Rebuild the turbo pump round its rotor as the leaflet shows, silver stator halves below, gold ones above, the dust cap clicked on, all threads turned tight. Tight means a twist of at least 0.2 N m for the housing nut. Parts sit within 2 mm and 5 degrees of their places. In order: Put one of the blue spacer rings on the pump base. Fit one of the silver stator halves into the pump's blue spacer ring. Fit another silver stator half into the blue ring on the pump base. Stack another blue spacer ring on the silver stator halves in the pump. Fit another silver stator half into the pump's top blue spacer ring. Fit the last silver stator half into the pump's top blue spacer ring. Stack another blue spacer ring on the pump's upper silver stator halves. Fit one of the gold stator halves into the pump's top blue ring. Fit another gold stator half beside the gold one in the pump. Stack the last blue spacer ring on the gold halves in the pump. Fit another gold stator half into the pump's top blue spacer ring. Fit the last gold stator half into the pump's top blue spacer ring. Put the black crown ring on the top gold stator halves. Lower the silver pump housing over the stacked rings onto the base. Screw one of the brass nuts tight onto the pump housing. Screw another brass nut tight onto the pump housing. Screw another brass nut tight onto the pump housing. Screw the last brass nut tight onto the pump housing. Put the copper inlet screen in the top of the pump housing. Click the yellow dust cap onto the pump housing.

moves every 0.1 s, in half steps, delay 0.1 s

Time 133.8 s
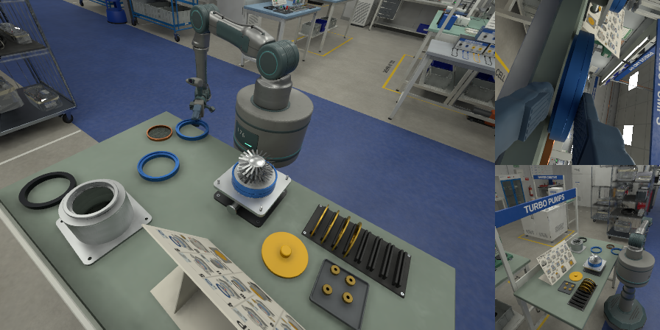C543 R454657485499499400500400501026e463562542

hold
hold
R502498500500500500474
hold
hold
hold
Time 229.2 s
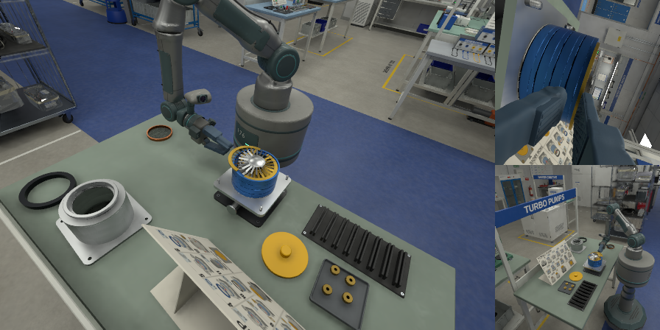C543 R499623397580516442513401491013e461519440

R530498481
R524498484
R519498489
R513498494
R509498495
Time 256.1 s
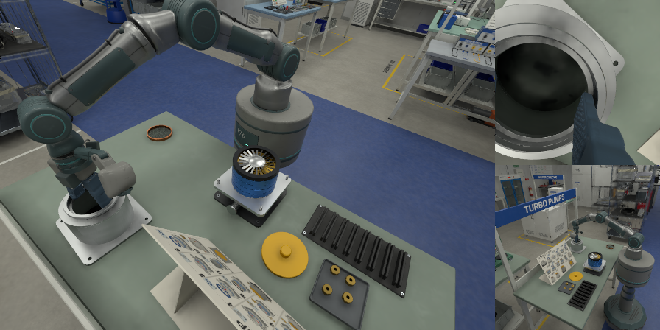C543 R417636345514599497595486471074e472536409

R507436503
R511412506500502502500
R534402513500504502500
R553402518500506502500
R570402524500506502500
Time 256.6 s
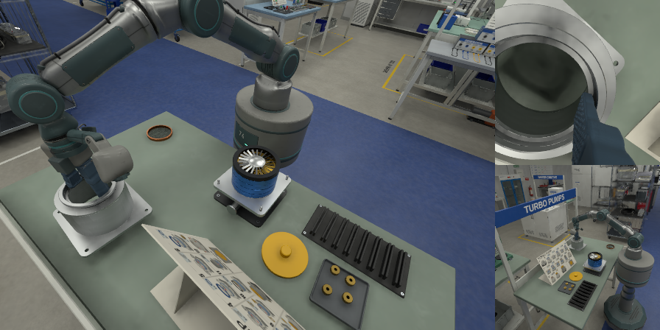C543 R422620347515599496594484469074e478522414

R573404526501508504500
R577410525499506506500
R581416526499504506500
R589424529499504504500
R594432532
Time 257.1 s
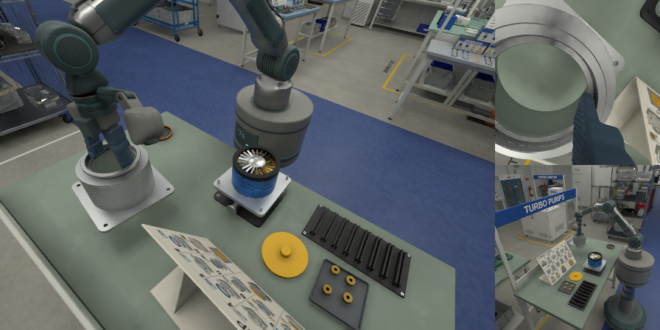C543 R441600352513599494592486464074e495499424

R598442532500502502500
R600450534502500500500
R604460535504500499500
R607468537504498499500
R609472536504496501500
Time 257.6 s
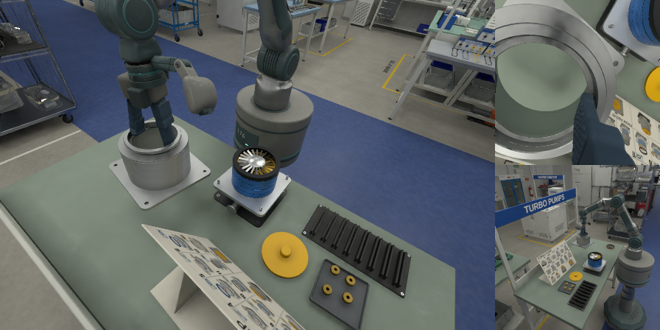C543 R467589360513599495591486462074e512485436

R609472536502494502500
R608474534500492502500
R607476537500492502500
R607480537502492502500
R609484536502490502500
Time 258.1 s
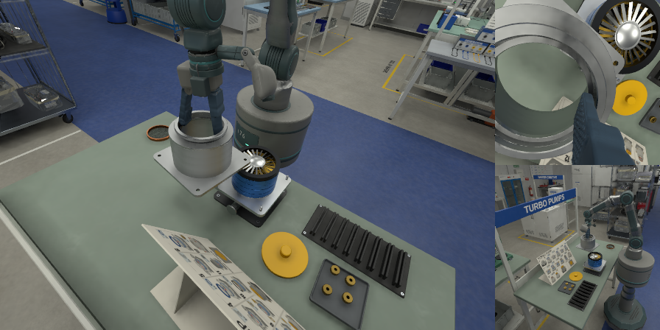C543 R492585368513599495593486466074e524479447

R609490536502490500500
R609494536500490500500
R604498535502490502500
R596502532502488502500
R568514524
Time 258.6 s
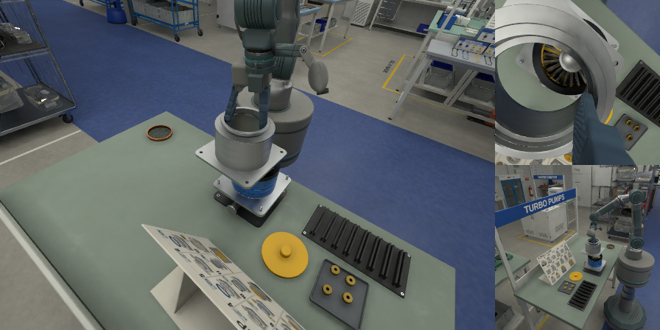C543 R522585377513599497596486475074e535475460

R537522515500494500500
R511516506
hold
hold
hold
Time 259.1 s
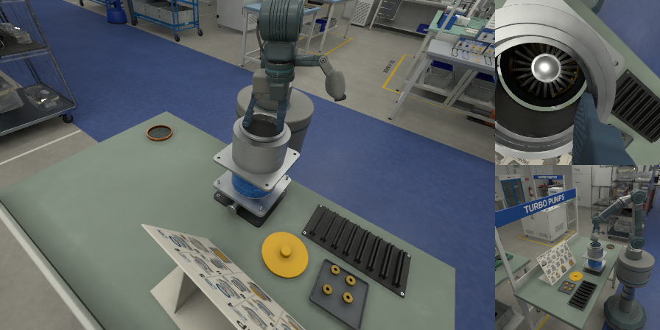C543 R529590379515599498596485478074e536475460

R501490504
hold
hold
R499492504501500504500
hold
hold
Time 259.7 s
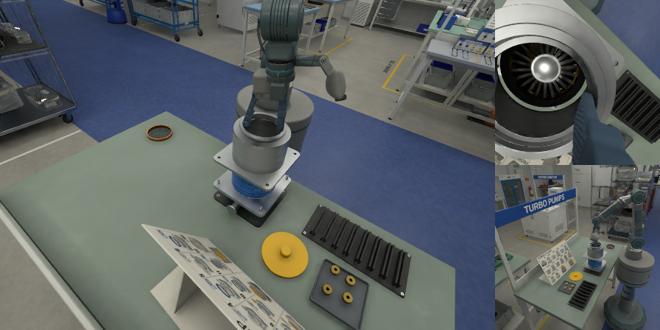C543 R530590379514599498597486478074e536475460

R498492502
R500496502501500506500
R501500504
R501504504
R499512504
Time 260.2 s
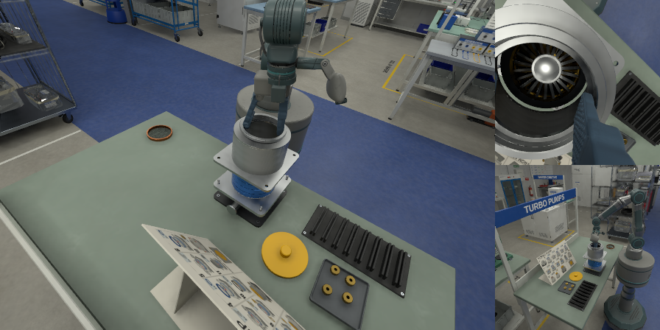C543 R530592379513599498597487478074e536475459

R498522502
R499538504
R499552504
R499560506
R501558506
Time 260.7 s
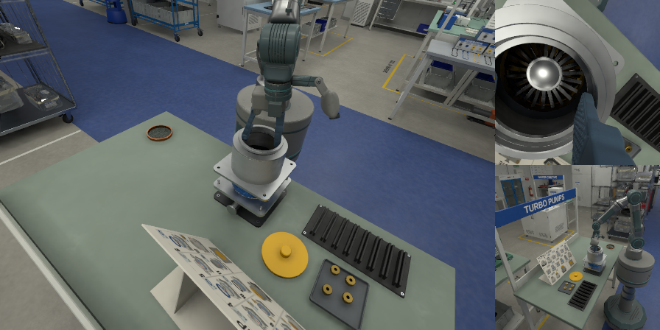C543 R530605379513599498597487479074e534477451

R501542504
R499524504
R499510504
R499506504
R501500504
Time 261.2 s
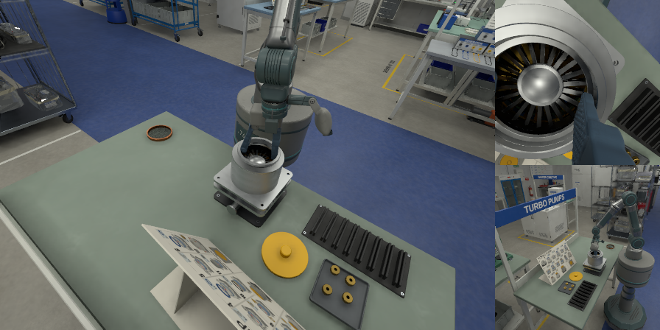C543 R530614379513599498597487479074e533479444

hold
hold
hold
R499498504
R499506504502500502500
R499512504
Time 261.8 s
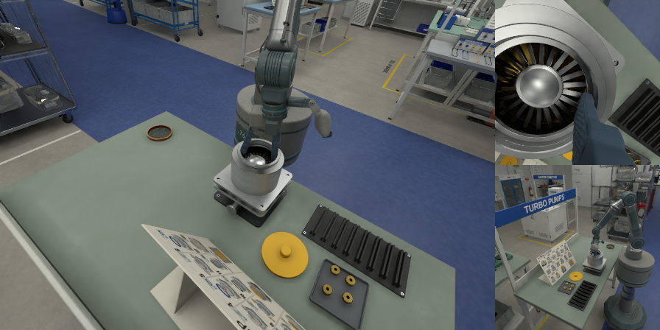C543 R530615379513599498597487478074e533479442

R499510504
R501502504
R501496504
R501496504
hold
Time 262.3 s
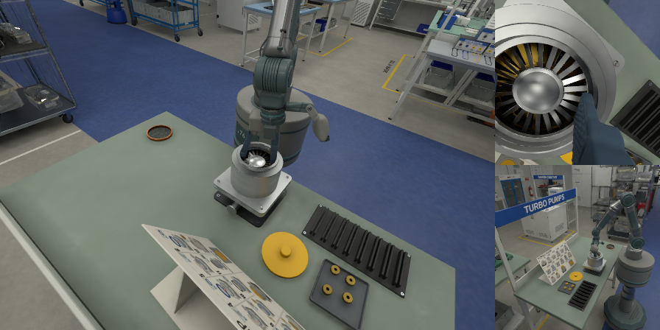C543 R530617379513599498597486478074e532480441

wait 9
R501496504501500504490
R501496504501500504490
R501496504501500504490
hold
R501498504500500500496
hold
hold
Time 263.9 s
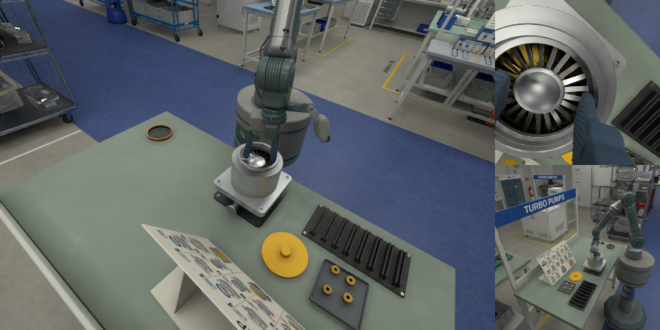C543 R530617379512599498597488478064e533480441

hold
R501496504
R499480504
R498462502
R505436491500498500500
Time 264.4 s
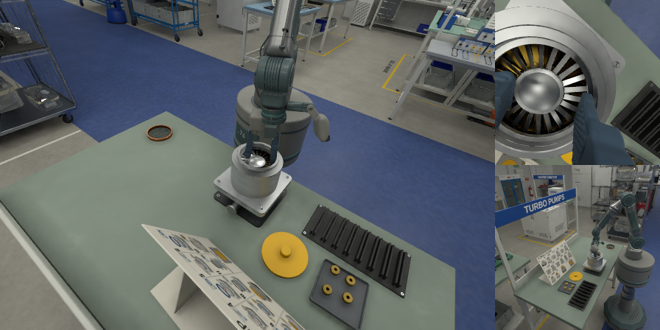C543 R530616380512599498597488478060e533479442

R517424477500494500500
R539438452498490500500
R558468431496486501496
R570494415498484500500
R572504412498486498491
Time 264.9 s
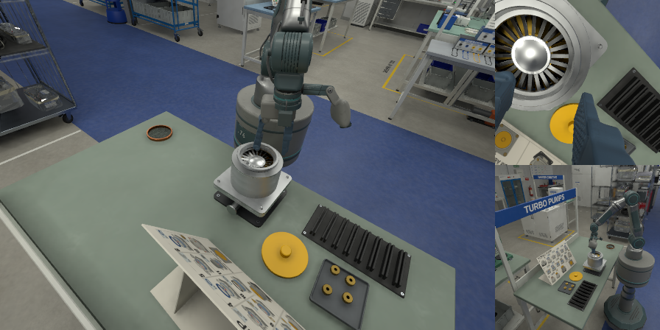C543 R536603371512599498598488484060e536478445

R572510414498488498500
R570514417496488499494
R570518417496488499500
R570522417496490499494
R570526417495492497500
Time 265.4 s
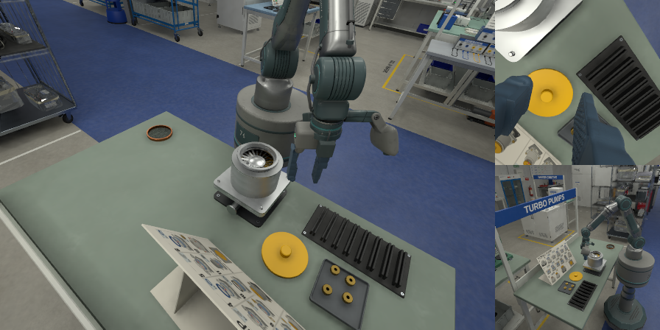C543 R556606346512599498599488497041e543488423

R569532419495492497496
R565542422
R562552426498496498500
R558564431498496498500
R555572435500496498500
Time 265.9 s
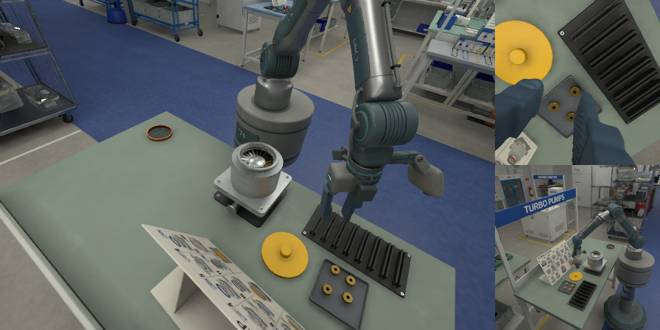C543 R572617325513599498599488502035e552503404

R548580442502498500500
R545586449504500499497
R540590454
R538590456502502500500
R531574465
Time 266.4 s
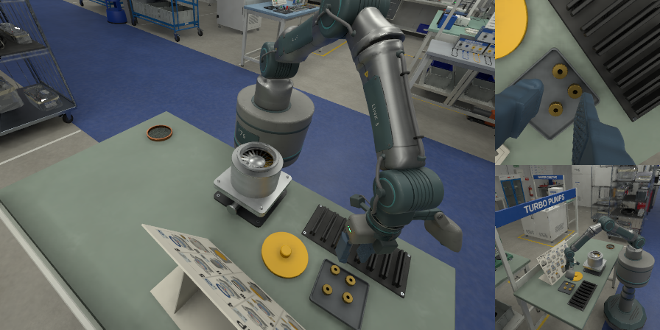C543 R584638311512599502599488503032e559526388

R522556474
R512528486
hold
hold
hold
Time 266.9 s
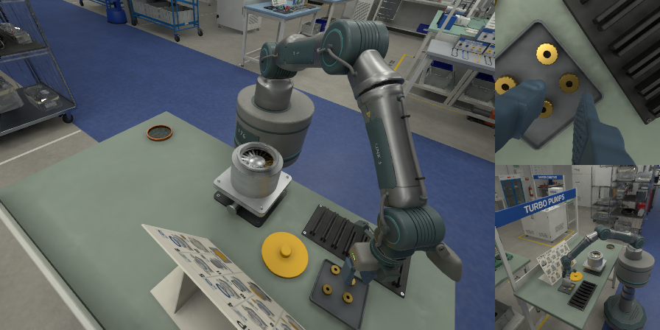C543 R588649306512599502599488502032e561534384

hold
hold
hold
R499496504
hold
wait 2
